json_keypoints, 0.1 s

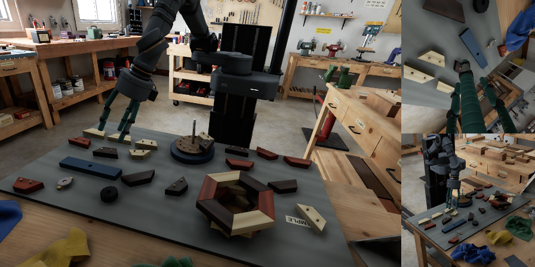R 564 -281 124, 25 -36 -90, 96 20 18, 66. Base. Camera 1058 161 459, -85 -26 -47, -33 94 8
{"arm": {"points": [533.8, -238.5, 232.1, 522.4, -290.0, 116.1, 605.0, -272.5, 132.0]}, "base": [0.0, 0.0, 0.000]}

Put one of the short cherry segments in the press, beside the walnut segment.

{"arm": {"points": [591.2, -266.8, 225.2, 586.6, -326.4, 112.6, 668.4, -310.3, 133.5]}}
